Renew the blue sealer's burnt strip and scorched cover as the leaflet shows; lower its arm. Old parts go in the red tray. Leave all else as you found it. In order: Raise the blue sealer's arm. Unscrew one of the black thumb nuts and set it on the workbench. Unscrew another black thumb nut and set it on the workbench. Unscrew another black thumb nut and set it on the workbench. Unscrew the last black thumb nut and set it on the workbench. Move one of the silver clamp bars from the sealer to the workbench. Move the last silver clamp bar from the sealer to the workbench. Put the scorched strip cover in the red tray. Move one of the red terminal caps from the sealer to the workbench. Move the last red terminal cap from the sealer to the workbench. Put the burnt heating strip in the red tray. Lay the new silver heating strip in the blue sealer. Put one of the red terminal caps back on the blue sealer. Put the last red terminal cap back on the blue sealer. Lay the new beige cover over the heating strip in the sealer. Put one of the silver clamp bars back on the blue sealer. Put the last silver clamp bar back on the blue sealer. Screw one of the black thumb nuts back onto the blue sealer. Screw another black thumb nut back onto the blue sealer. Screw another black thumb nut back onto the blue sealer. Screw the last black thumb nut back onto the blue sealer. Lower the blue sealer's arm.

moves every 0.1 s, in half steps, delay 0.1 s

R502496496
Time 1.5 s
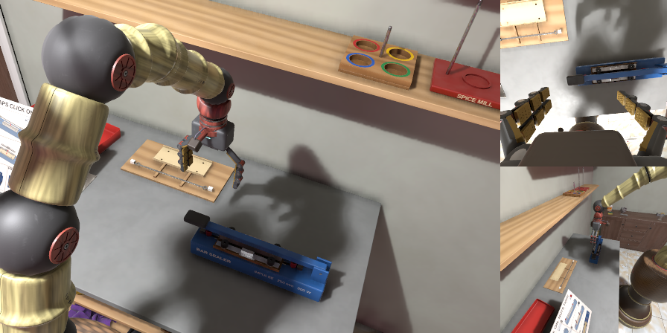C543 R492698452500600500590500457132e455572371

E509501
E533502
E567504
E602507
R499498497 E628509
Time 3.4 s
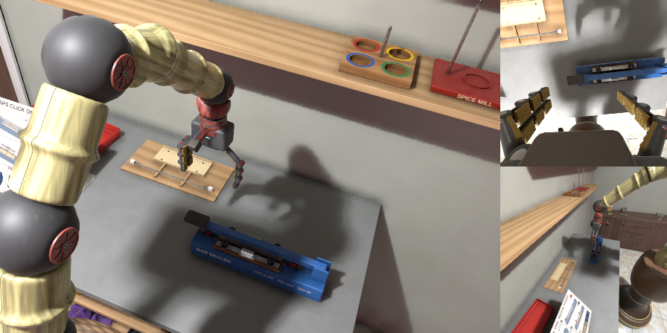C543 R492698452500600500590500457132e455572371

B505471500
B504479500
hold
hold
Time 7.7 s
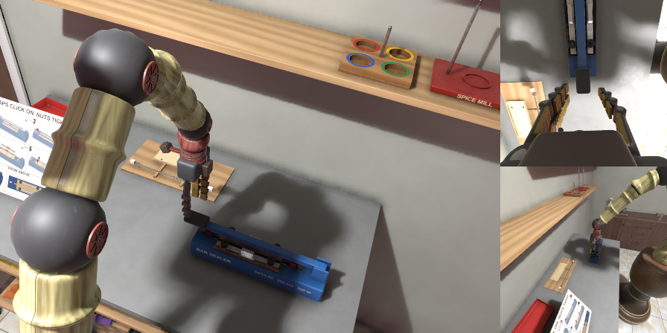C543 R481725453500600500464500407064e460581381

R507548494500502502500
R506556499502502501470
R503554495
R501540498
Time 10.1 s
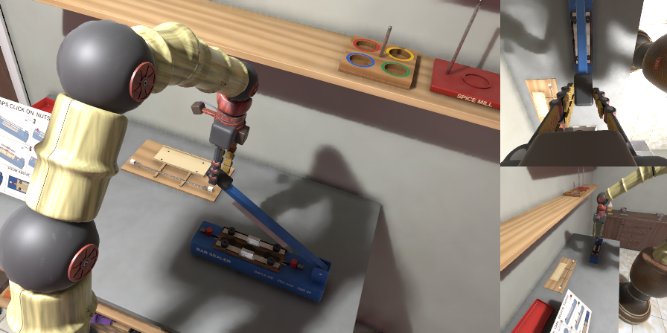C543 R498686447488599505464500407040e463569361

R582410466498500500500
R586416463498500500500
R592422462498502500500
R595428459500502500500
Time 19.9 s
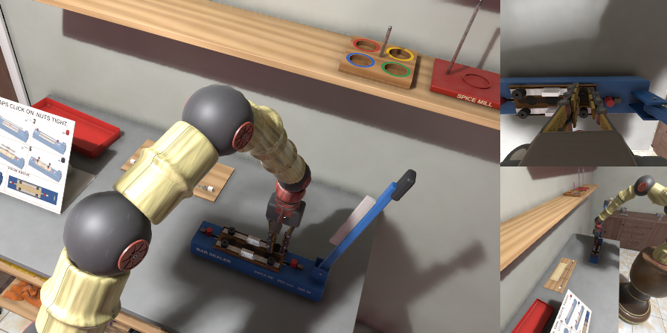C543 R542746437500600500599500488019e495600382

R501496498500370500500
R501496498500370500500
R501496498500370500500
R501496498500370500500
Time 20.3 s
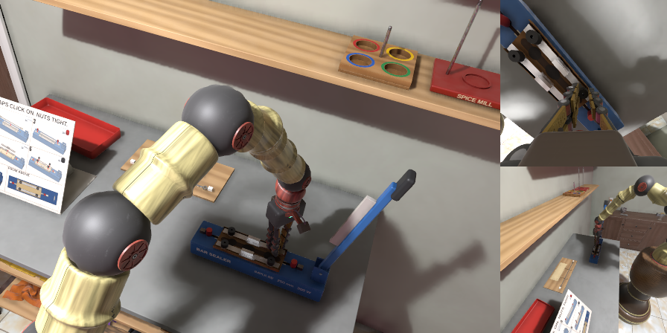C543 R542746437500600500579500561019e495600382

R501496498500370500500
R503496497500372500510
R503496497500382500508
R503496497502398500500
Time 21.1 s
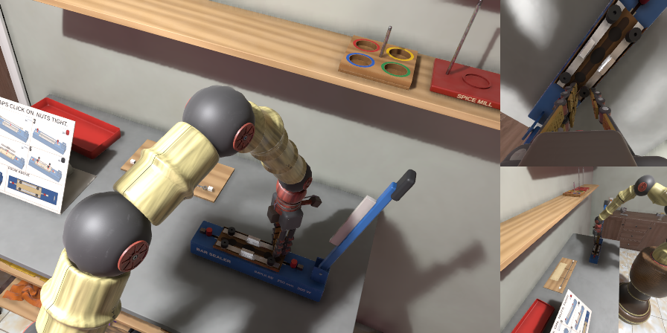C543 R542746436500600500466500594027e495600382

hold
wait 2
R498496499500550500500
R498496499500600500500
R498496499500626500500
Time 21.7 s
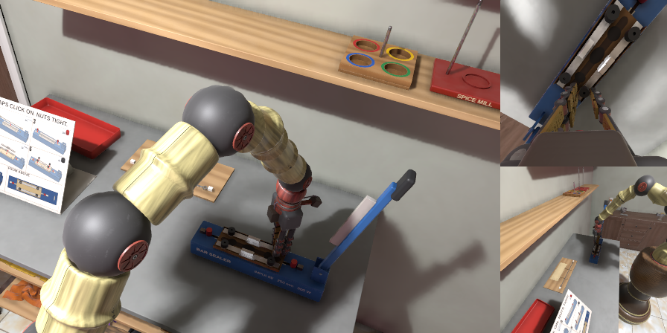C543 R542746437500600500486500599027e495600382

R500498498500628500500
R500498498500628500500
R500496498500630500500
R498496499500628500500
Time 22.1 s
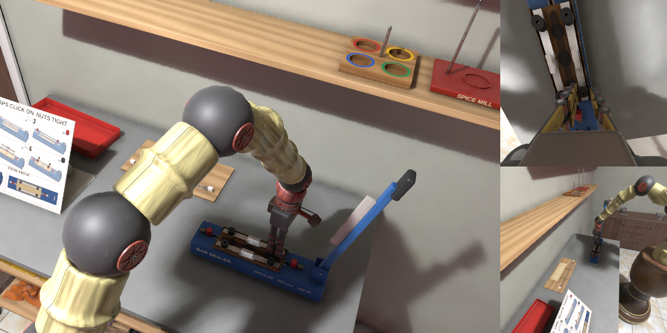C543 R542746437500600500568500573027e495600381

R498496499500628500500
R498498499498628500500
R500496500500630500500
R500496500500630500500
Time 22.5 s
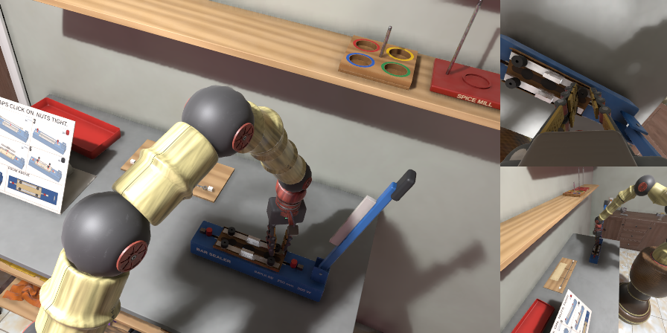C543 R542746437500600500600500493027e495600381

R498496499500630500500
R497496497500628500500
R498498499500628500500
R500496498500628500500
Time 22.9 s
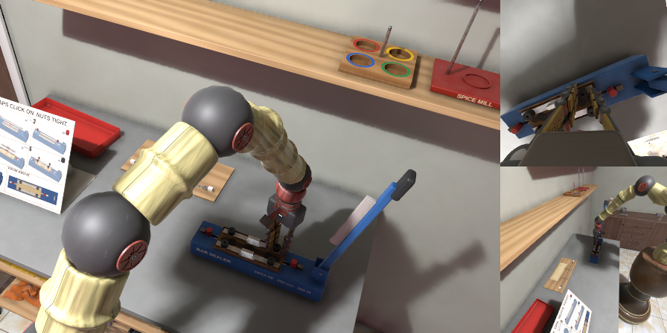C543 R542746437500600500566500425027e495600381

R500496498500628500500
R500496498500630500500
R498498499500630500500
R498496499500628500500
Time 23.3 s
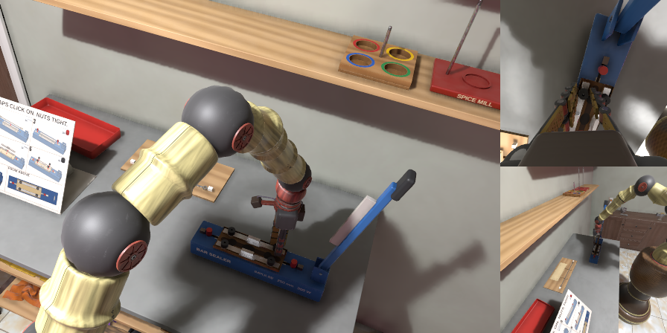C543 R542746437500600500472500404027e495600381

R498496499500628500500
R498496499500628500500
R498498499500628500482
R498496499500618500500
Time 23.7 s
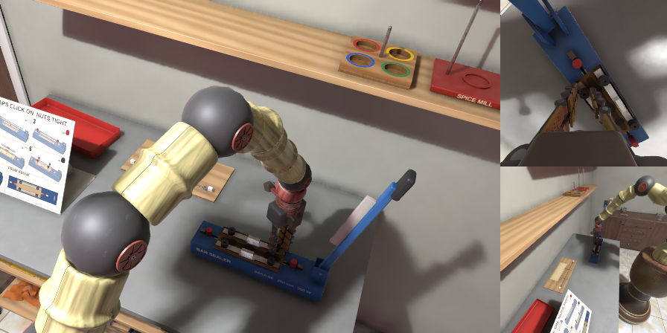C543 R542746437500600500413500451027e495600381

R500496498500600500500
R500496498500560500500
R502496500500524498500
R504496501501504498500
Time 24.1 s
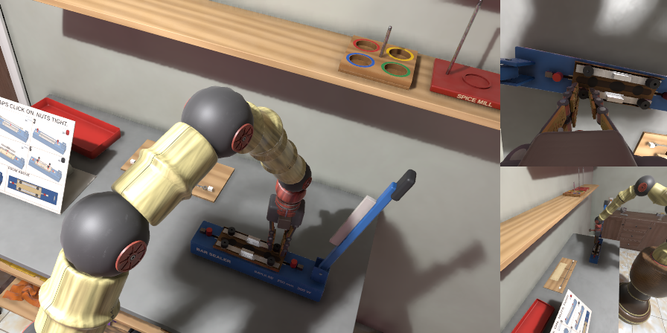C543 R542746436499600500402499518020e495601381

hold
hold
hold
hold
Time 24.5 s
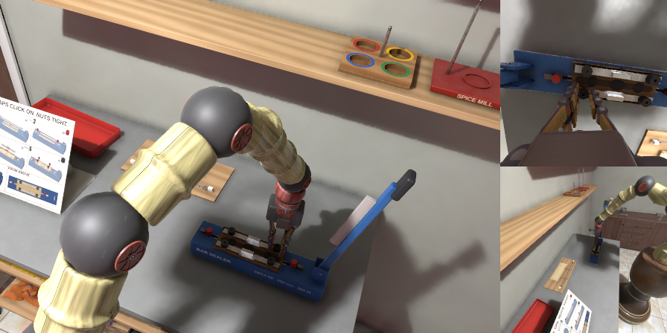C543 R542746436499600500402499519019e495601381

R504496501500450498500
R504496501501400498500
R504496501502370500500
R504496501502368500500
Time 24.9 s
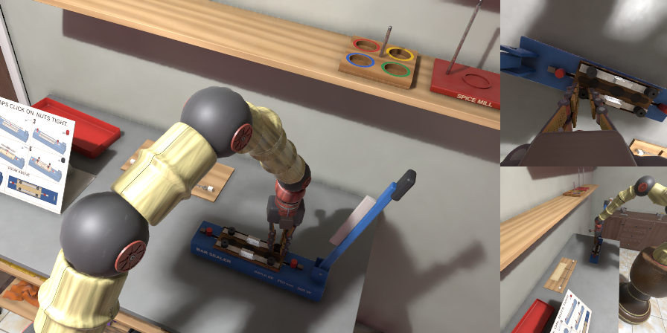C543 R542746436500600500401499488019e495601382

R502496501502368500500
R502496501502368500500
R502496500502368500500
R502496500502370500500
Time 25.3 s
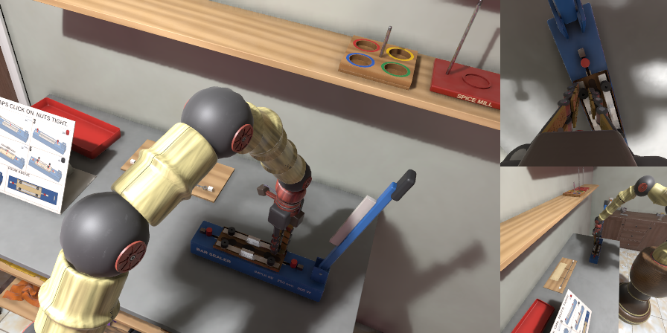C543 R542746436500600500457499410019e495601381

R500496500502370500500
R500496500502368500500
R500496498502368500500
R500496498502370500500
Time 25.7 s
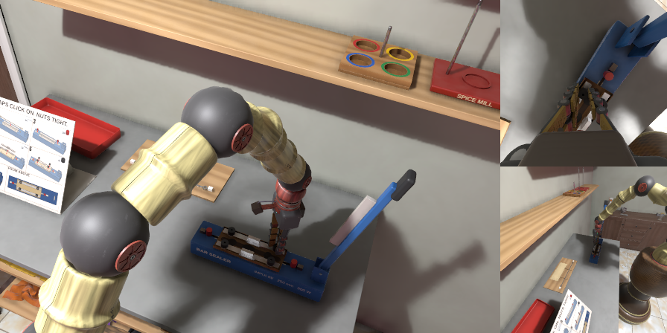C543 R542746437500600500544500410019e495601381

R500496498500372500500
R500496498500372500500
R501496496500370500500
R501496496500370500500
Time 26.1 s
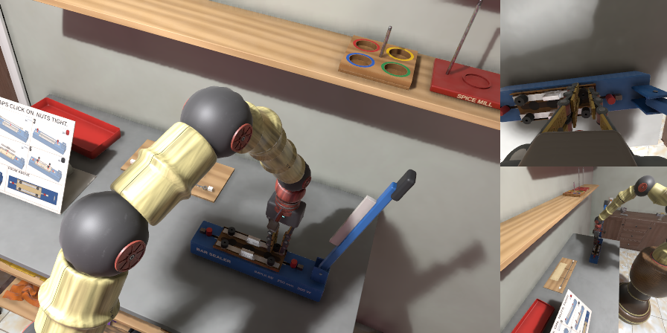C543 R542746437500600500594500467019e495601381

R501496496500370500500
R501496496500372500500
R503496495500372500500
R503496495500372498500
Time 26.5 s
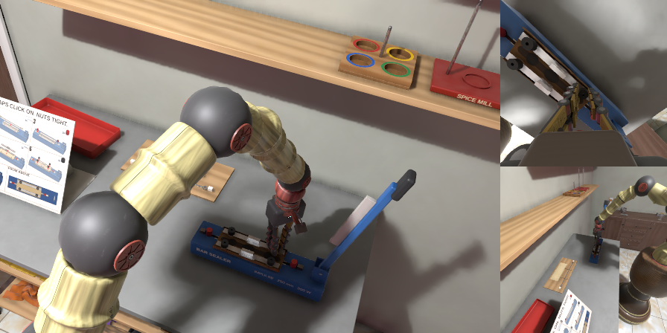C543 R542746437500600501579500562019e495601381

R503496495500370498500
R503496495500372498510
R503496497500382498508
R505496497500400498500
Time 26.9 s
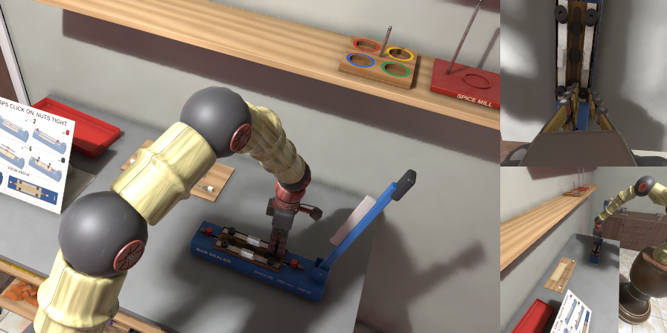C543 R542746437499600500513500599019e495601381

R505496497500438500500
hold
hold
R500496498501500498500
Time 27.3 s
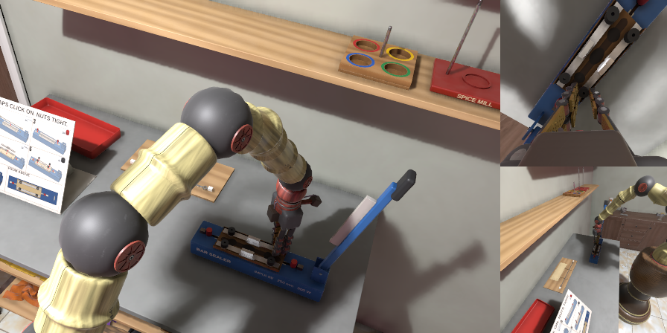C543 R542746437499600500466500594027e495601381

R498496499
hold
hold
hold
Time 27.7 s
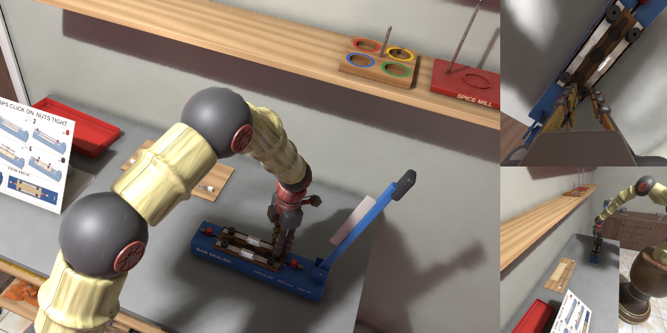C543 R542746437500600501466500594027e495601381

R498498499500550500500
R498496499500600500500
R498496499500626500500
R500496498500628500500
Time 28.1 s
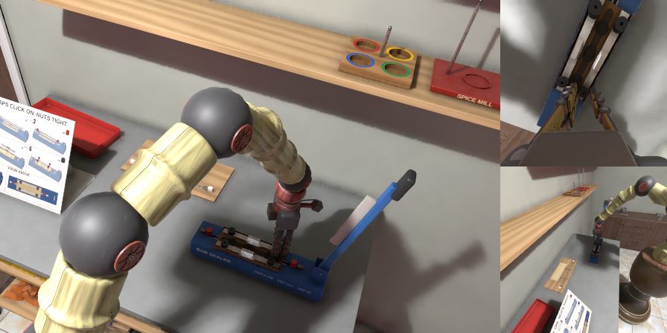C543 R542746437500600500497500600027e495601381

R500498498500628500500
R500498498500630500500
R498496499500630500500
R498496499500628500500
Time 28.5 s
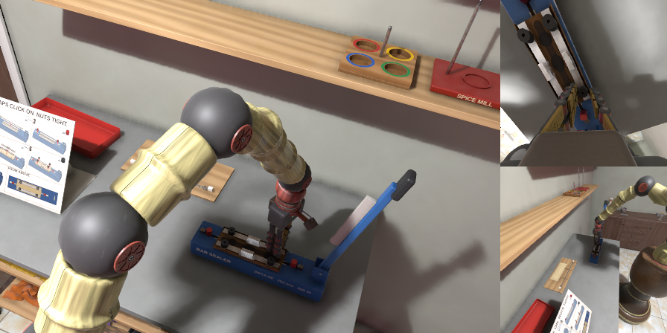C543 R542746437500600500583500556027e495601381

R498496499500628500500
R498496499500628500500
R500496498500630500500
R500496498500630500500
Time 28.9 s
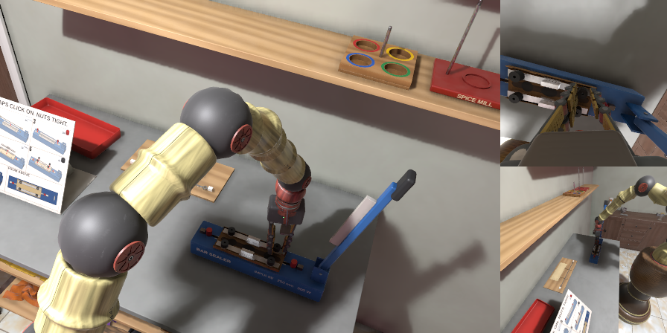C543 R542746437500600500596500471027e494601381

R500496498500628500500
R498496499500628500500
R498496499500628500500
R498498499500630500500
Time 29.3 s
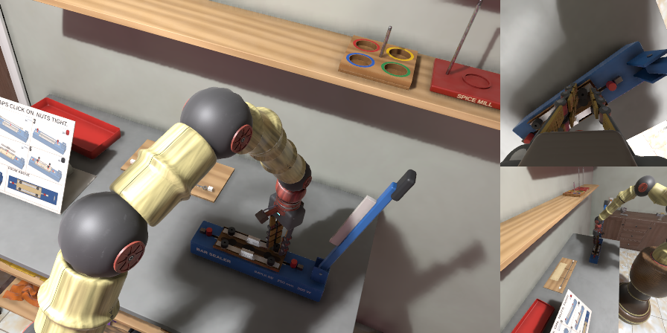C543 R542746437500600500538500407027e494601381

R500496500502630500500
R500496498502628500500
R500496498500628500500
R498498499500628500500
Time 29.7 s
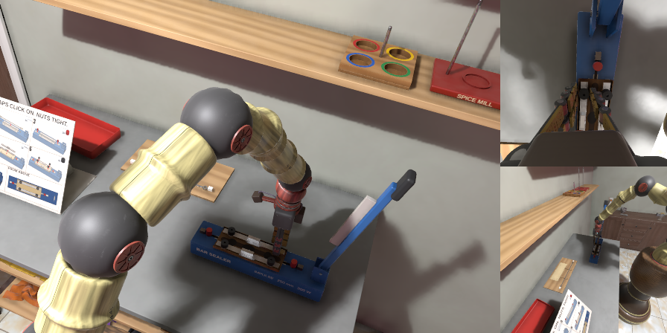C543 R542746437500600500462500408027e494601381

R498498500500630500500
R498496499500626500482
R500496498500616500500
R500496498500600500500
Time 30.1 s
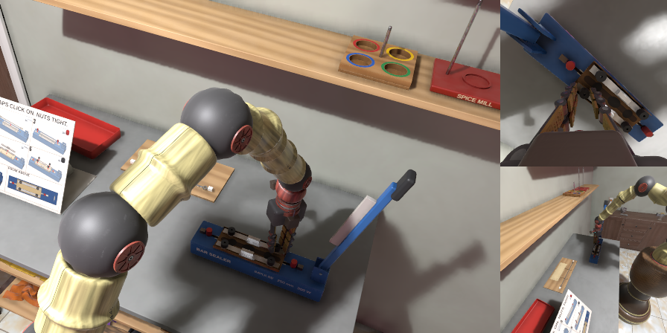C543 R542746437500600500402500481027e495601381

R498496499500562500500
R498496499500526500500
hold
hold
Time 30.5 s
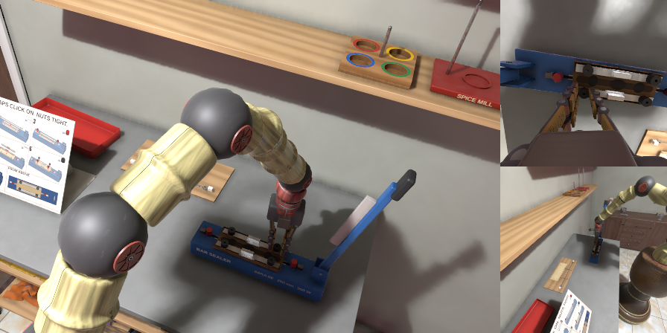C543 R542746437499600500402499519020e495601381

hold
hold
R502496500501448498500
R502496500501400498500
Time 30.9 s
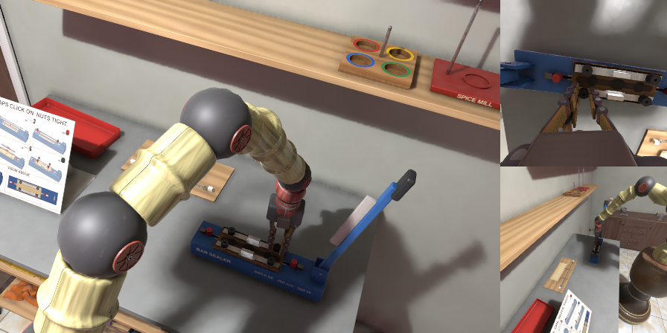C543 R542746437499600500402499518019e494601381

R502496500500372500500
R502496500500370500500
R502496500502368500500
R501496498502368500500
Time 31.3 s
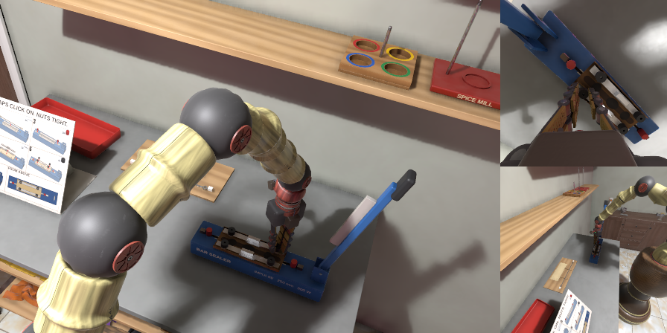C543 R542746437500600500415500447019e494601381

R501496498502368500500
R501496498502368500500
R501496498502368500500
R501496498502368500500
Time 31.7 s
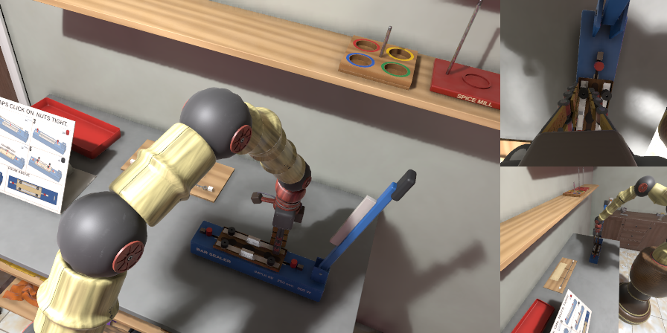C543 R542746437500600500489500401019e494601381

R501496498502368500500
R501496498500370500500
R501496498500370500500
R501496498502368500500
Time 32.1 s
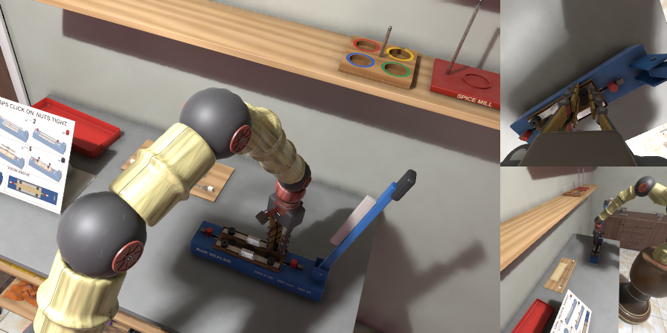C543 R542746437500600500570500429019e494601381

R501496498502368500500
R503496497500368500500
R503496497500368500500
R503496497500368500500
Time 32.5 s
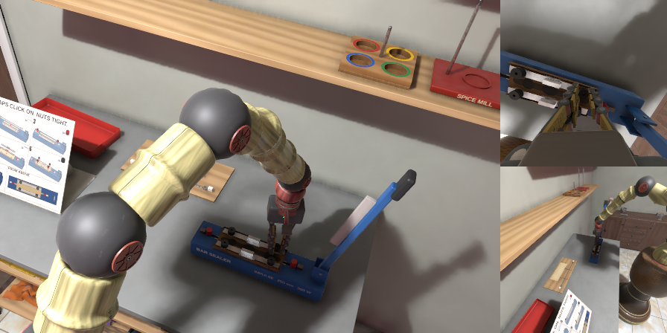C543 R542746437500600500598500521019e494601381

R503496497500368498500
R503496497501368498500
R503496497502370500500
R503496497502372500510
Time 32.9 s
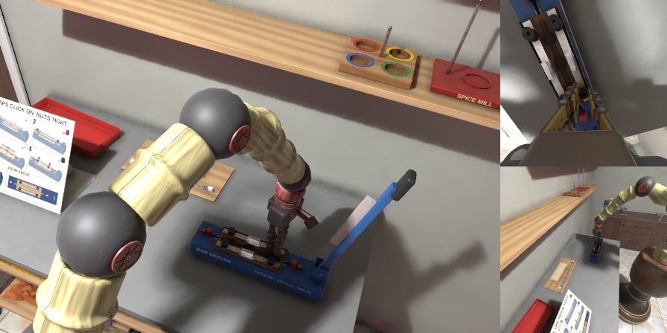C543 R542746437500600500555500584019e494601381

R503496497501380498508
R503496497501396498500
R503496497501436498500
R503496497501472498500
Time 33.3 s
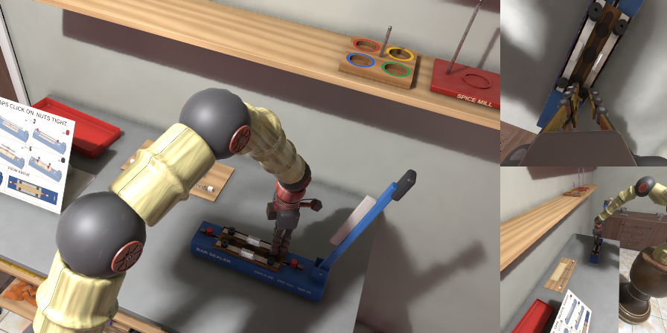C543 R542746437499600500478500597019e494601381

hold
R500496498500498500500
R498496499
hold
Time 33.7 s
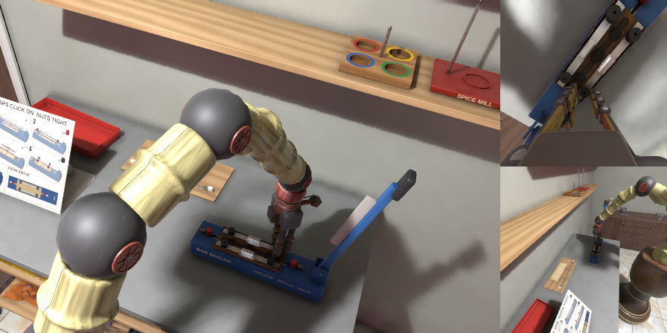C543 R543746437500600500466500594027e494601381

hold
hold
R498496499500550500500
R498496499500600500500
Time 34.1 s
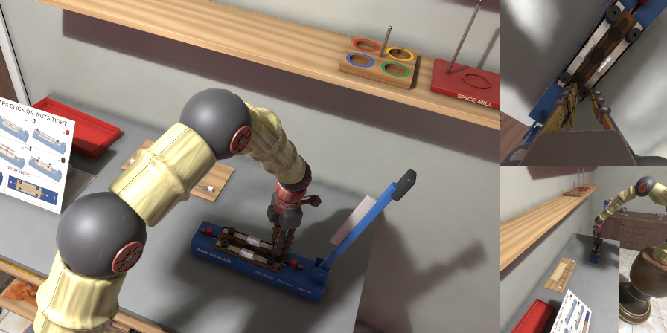C543 R542746437500600500476500597027e494601381

R500496498500628500500
R500496498500628500500
R500498498500628500500
R498498499500628500500
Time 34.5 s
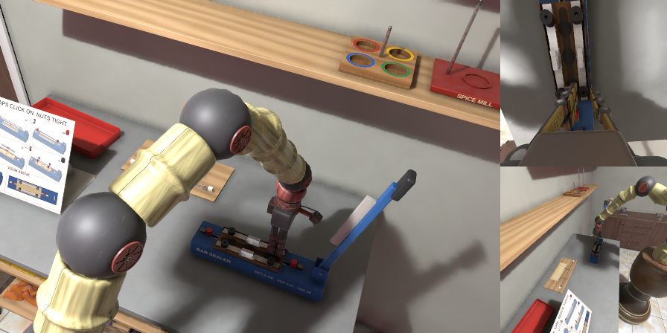C543 R542746437500600500559500580027e494601381

R498496500500630500500
R498496500500630500500
R500496498500630500500
R499498496500628500500
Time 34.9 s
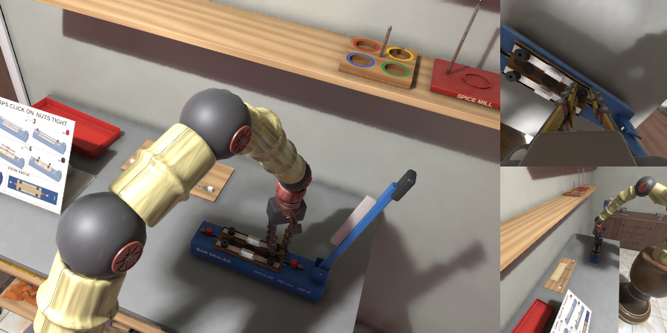C543 R542746437500600500599500515027e494601381

R500496498500628500500
R498496499500628500500
R498496499500630500500
R498496499500630500500
